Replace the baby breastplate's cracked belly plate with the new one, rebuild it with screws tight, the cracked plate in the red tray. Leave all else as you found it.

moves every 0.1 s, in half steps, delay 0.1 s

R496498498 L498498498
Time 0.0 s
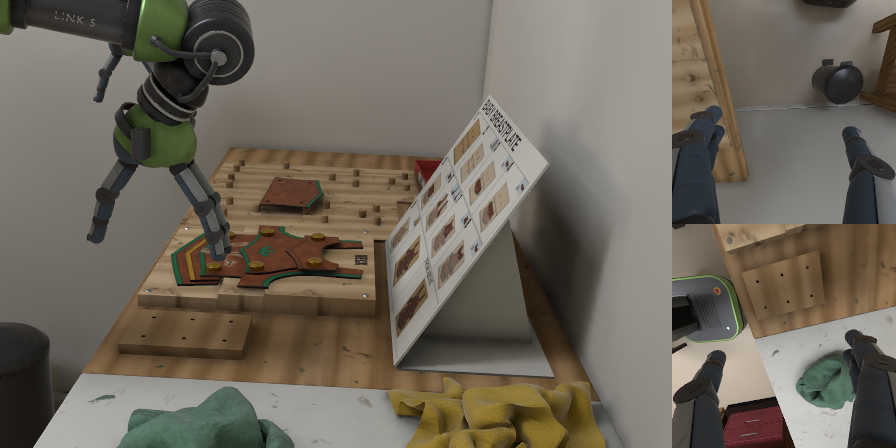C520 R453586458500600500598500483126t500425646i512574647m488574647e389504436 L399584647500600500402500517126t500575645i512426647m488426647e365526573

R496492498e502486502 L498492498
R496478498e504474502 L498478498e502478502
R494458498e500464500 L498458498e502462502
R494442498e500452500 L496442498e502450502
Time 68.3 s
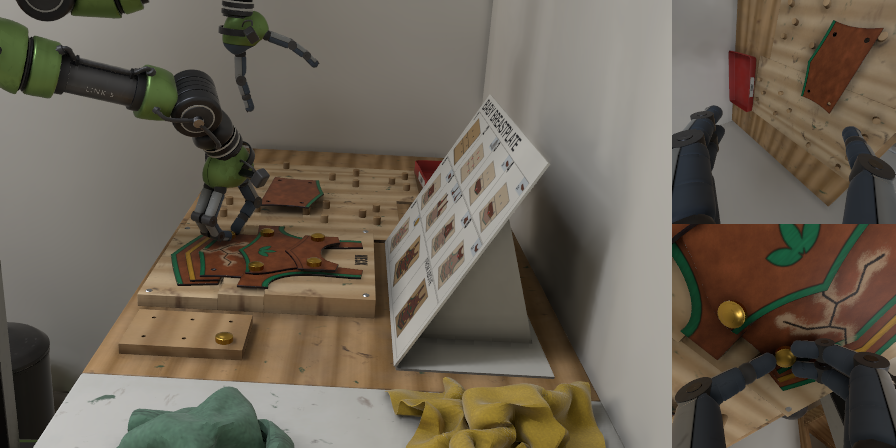C520 R460618547500600500450500413014t500483630i512515631m488514631e378530498 L473569631558581512421559485126t500575645i512426647m488426647e372530611

R498500502500388500500t500504497i500497498m500498498
R500498502500366500500t500507497i500496498m500498498
R500498502502356500500i500495498
R500498500502354502500
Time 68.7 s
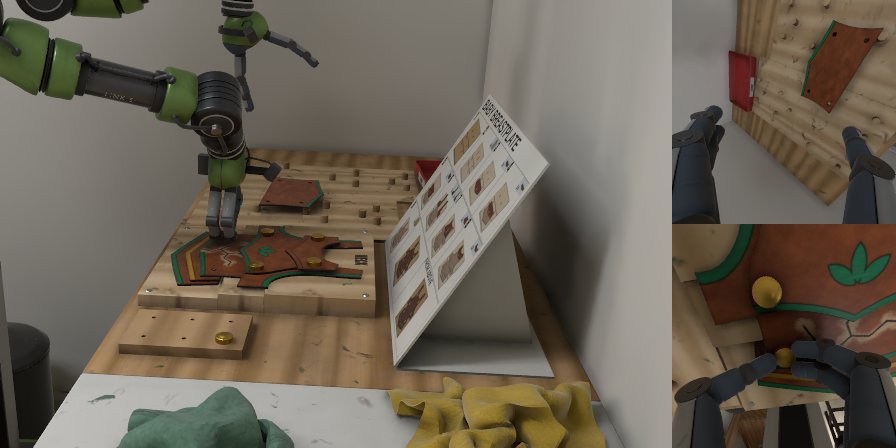C520 R460618547501600499512499401013t500485629i512516631m488514630e386531502 L473570631558581512421559485126t500575645i512426647m488426647e372530611

R498498500500354502500m500496498
R498498500500354502500t500504498i500494497
R498498500500354502500
R500498500500354502500
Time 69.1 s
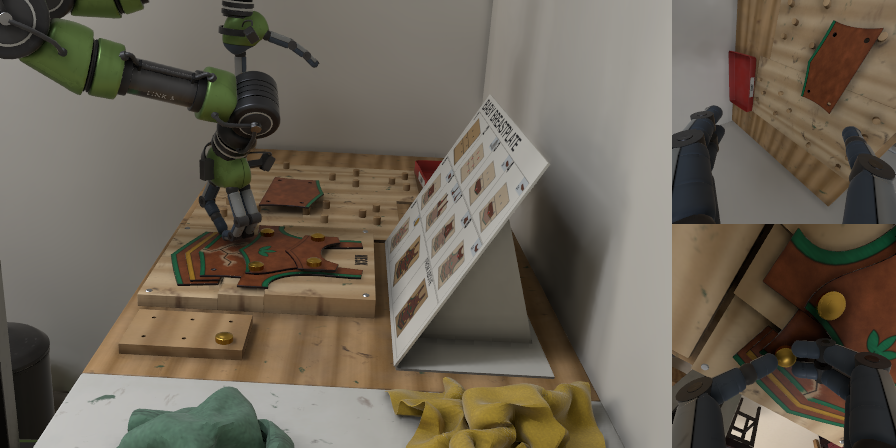C520 R460618547501600500582499442013t500485629i512516631m488514630e399531507 L473570631558581512421559485126t500575645i512426647m488426647e372530611

R498498500498354502500
R498498500498354500500
R498498500498354500500
R500498500498354500500
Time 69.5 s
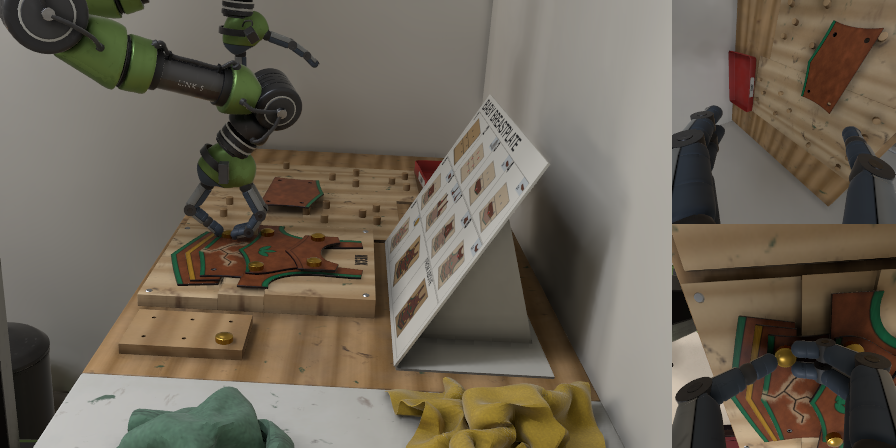C520 R460618546501600501595499532013t500485629i512516631m488514630e406529512 L473570631558581512421559485126t500575645i512426647m488426647e372530611

R500498500498354500500
R500500500498354500500
R500498500498354498500
R500498500498354498500
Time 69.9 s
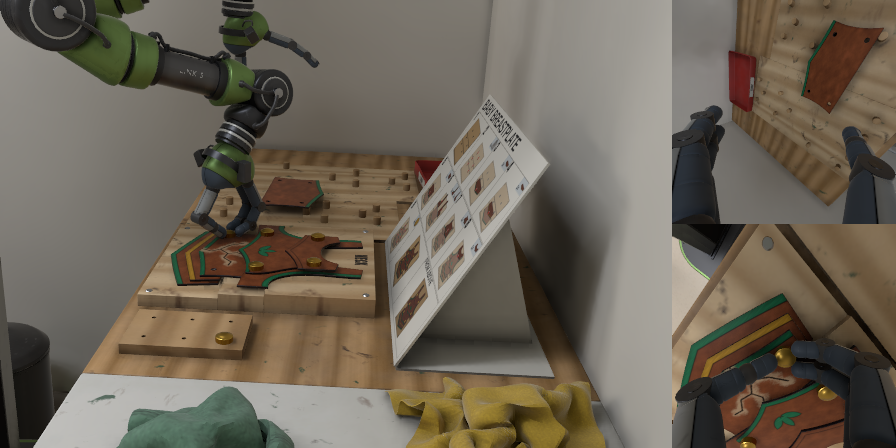C520 R460618546500600501550499587013t500485629i512516631m488514630e404529514 L473570631558581512421559485126t500575645i512426647m488426647e372530611

R500498500498352498500
R500500500498352498500
R500500500500352498500
R500500500500352496500
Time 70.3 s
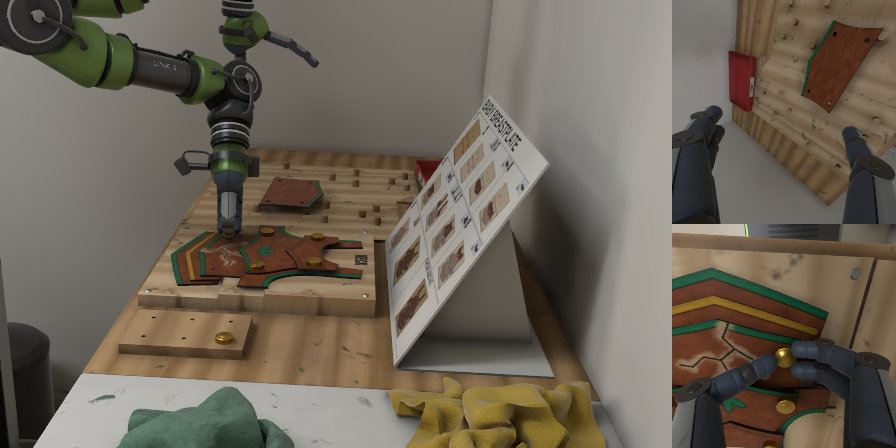C520 R460618547499600501469499595013t500485629i512515631m488514630e396531509 L473570631558581512421559485126t500575645i512426647m488426647e372530611

R500498500500352496500
R500498500500352496500
R500500500502356498500
R498500500502364496500
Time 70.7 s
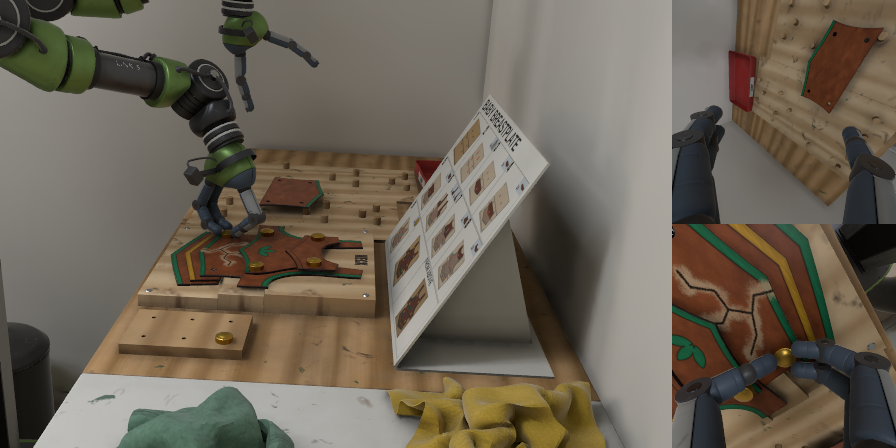C520 R460618547498600500408498540013t500485629i512515631m488514630e386531500 L473570631558581512421559485126t500575645i512426647m488426647e372530611

R498500500502374496500
R498500500502398496500
R500500500502436496500
hold
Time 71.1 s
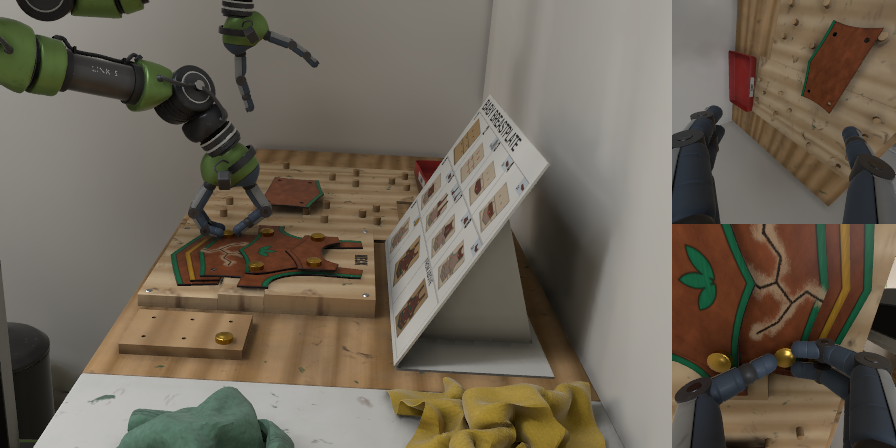C520 R460618547499600499402499480013t500485629i512515631m488514630e379530495 L473570631558581512421559485126t500575645i512426647m488426647e372530611

hold
hold
hold
Rt500503499i500495498m500497498
R500498500500506500500t500501499i500498499m500499499
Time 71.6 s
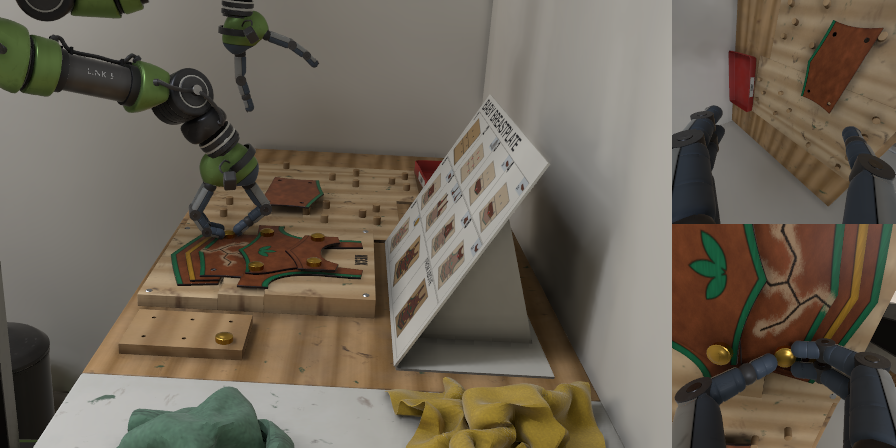C520 R460618547500600500403500476013t500485629i512516631m488514630e379530495 L473570631558581512421559485126t500575645i512426647m488426647e372530611

R500496498500522500500t500499500i500501500m500501500
R500494498500544500500t500498500i500502500m500502500
R498494498500578500500t500497500i500504500m500503500
R498494500500608500500t500496500m500504500
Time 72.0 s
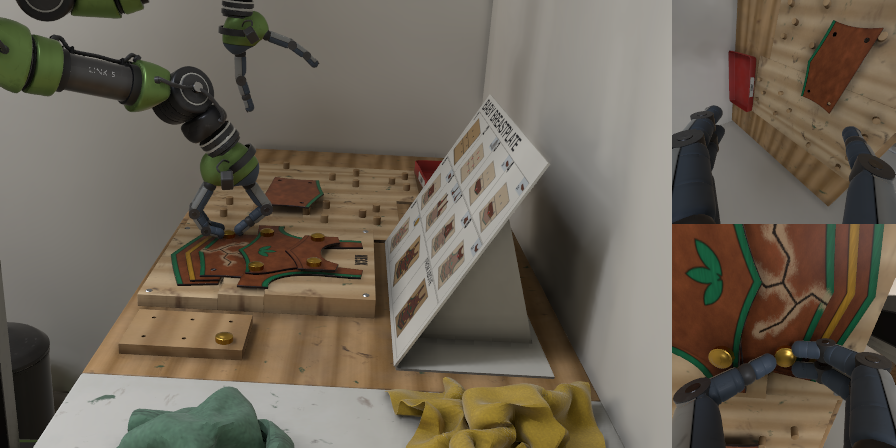C520 R460617547499600500400499491016t500483629i512517631m488515630e380530496 L473570631558581512421559485126t500575645i512426647m488426647e372530611

R500496500500630498500
R502498500500640498500m500503500
R500498500500646498500
R500498500498646500500
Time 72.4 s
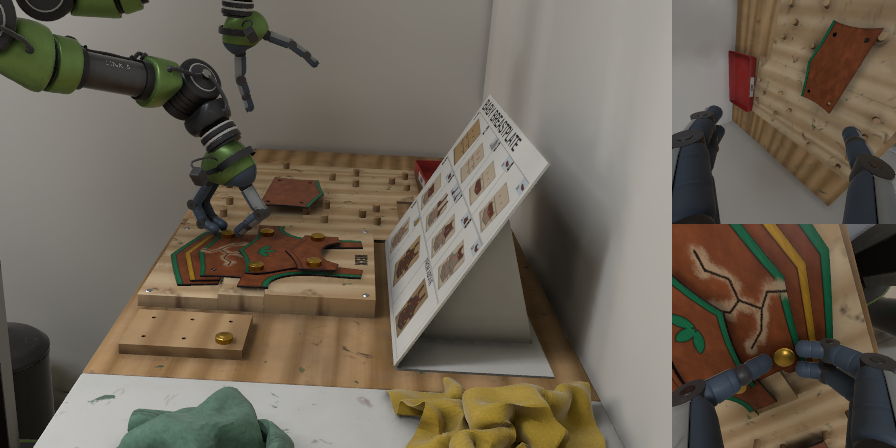C520 R460617546500600501426499567023t500479629i512520631m488519630e389531502 L473570631558581512421559485126t500575645i512426647m488426647e372530611

R498498498498646500500
R496498498498646502500
R496498498500646502500
R496498500500646502500
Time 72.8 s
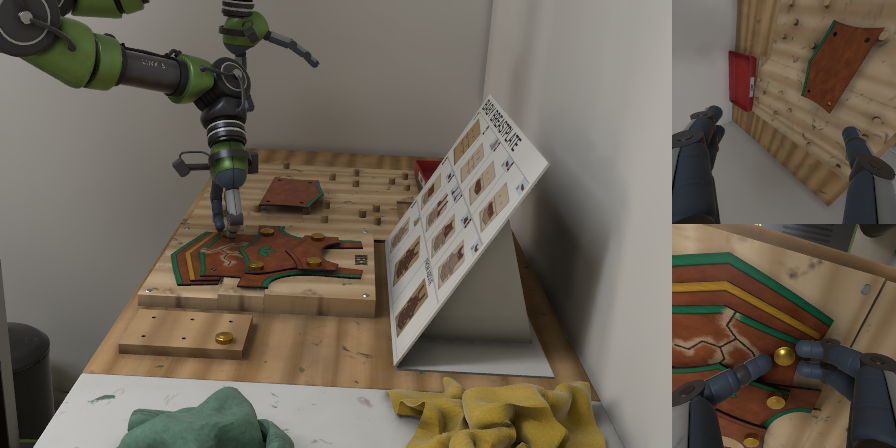C520 R460617546501600501501499600023t500479629i512520631m488520630e399530511 L473570631558581512421559485126t500575645i512426647m488426647e372530611

R496498500500646502500
R496500500500646502500
R498500498500646502500
R498500500500646502500
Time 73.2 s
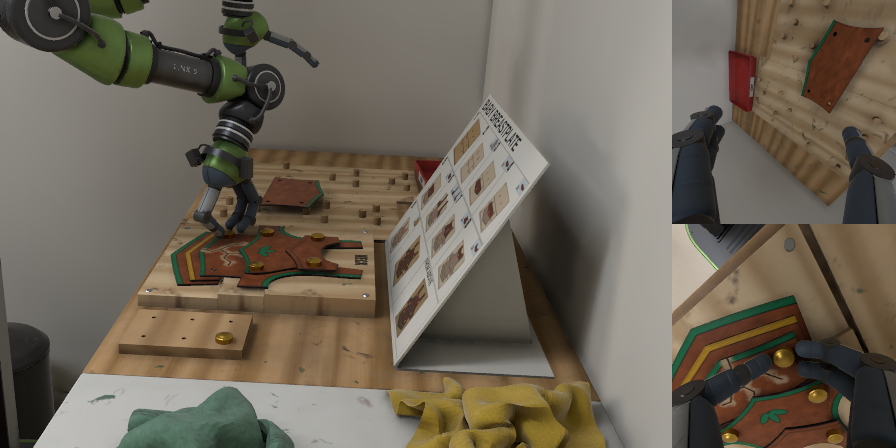C520 R460617547501600501568499573023t500479629i512520631m488520630e406529514 L473570631558581512421559485126t500575645i512426647m488426647e372530611

R498498498500646502500
R498498500500646502500
R498498500500646502500
R498500500500646500500
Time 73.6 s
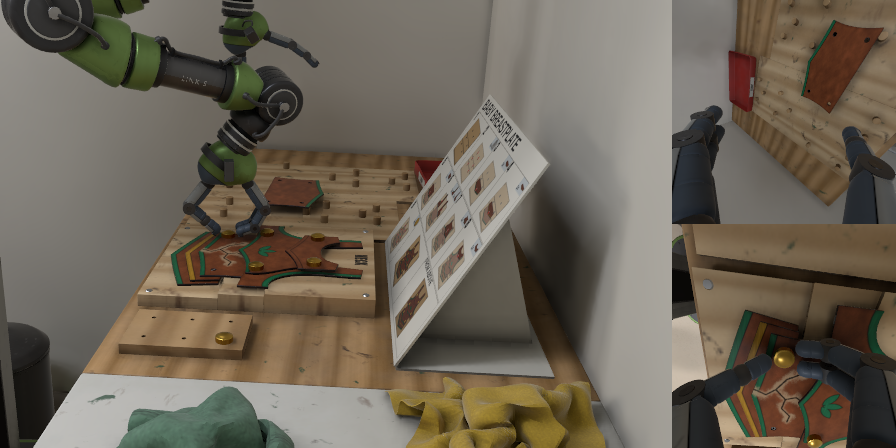C520 R460617547501600500600499498023t500479629i512520631m488520630e405530510 L473570631558581512421559485126t500575645i512426647m488426647e372530611

R498498500500646500500
R498500500500646500500
R498498500502646500500
R498498500502646500500
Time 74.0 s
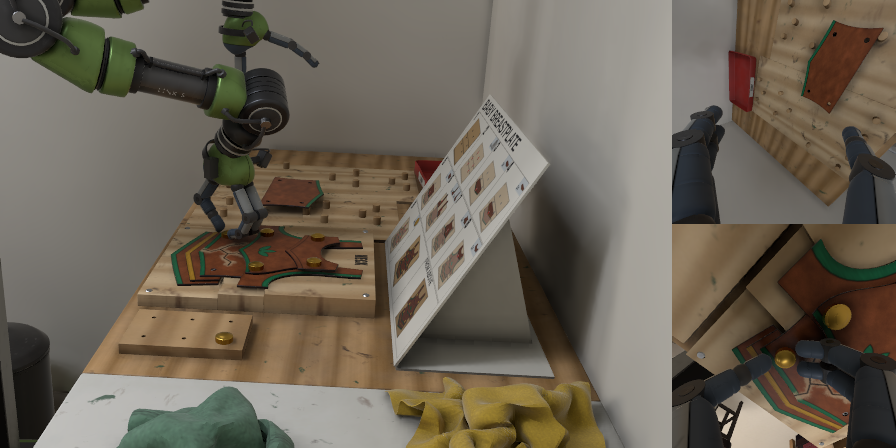C520 R460617547500600499565499424023t500479629i512520631m488520630e394531505 L473570631558581512421559485126t500575645i512426647m488426647e372530611

R498498500502646498500
R498500500500644498500
R498502498500634498500
R500504498500622498500
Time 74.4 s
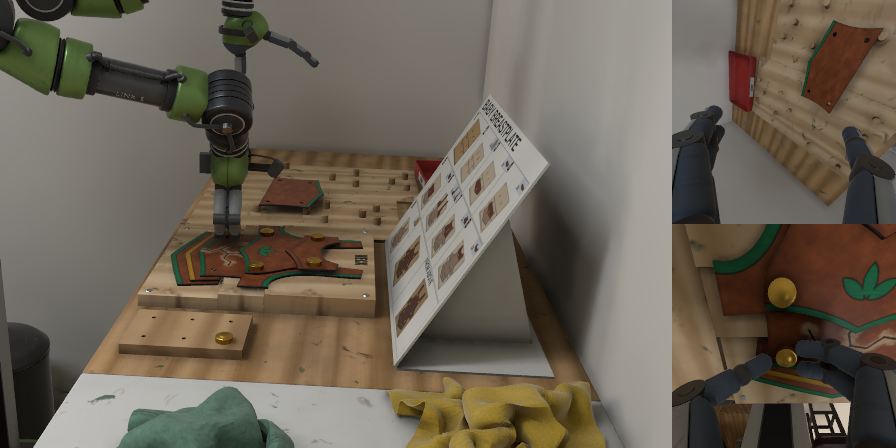C520 R460617547499600499477499403023t500479629i512520631m488520630e382531500 L473569631558581512421559485126t500575645i512426647m488426647e372530611

R500506498502602496500
R500504500502568496500
hold
hold
